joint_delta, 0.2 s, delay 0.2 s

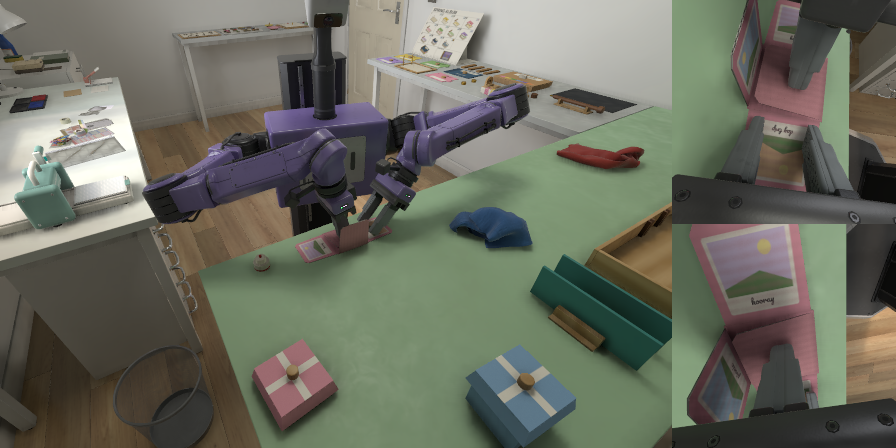R joints 96 36 106 114 -33 -117 17, 392 -43 22, -4 20 -98, -97 -22 0, 0. L joints 132 53 66 132 105 52 -19, 381 27 19, 15 -60 -79, -97 -24 -1, 40. Torso joints 494. Base. Camera 984 -209 519, -76 20 -61, 25 97 -1

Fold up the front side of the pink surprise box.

R522503501503524495509500 L498496497500497498502501 B500500500
